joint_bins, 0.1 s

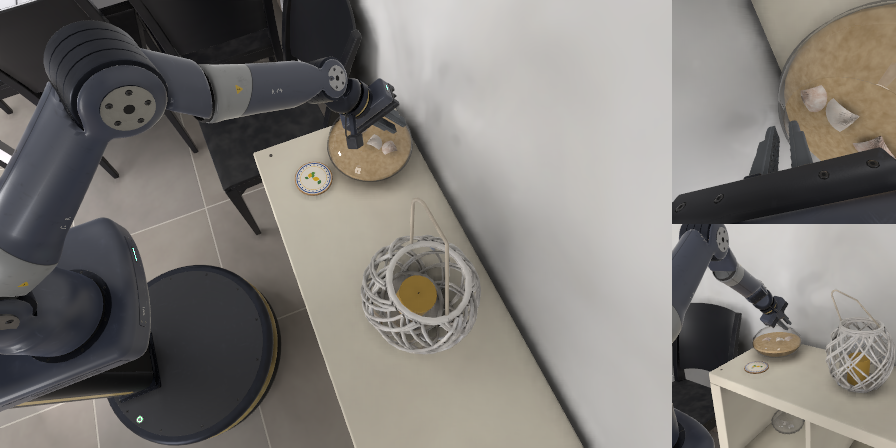R joints -18 67 53 -41 28 -31, 778 158 99, 66 -11 -75, -74 12 -67, 15. Torso joints 505. Camera 511 -269 765, 9 36 -93, 93 -36 -5

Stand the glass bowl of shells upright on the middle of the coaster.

128 128 128 128 128 128 55 128
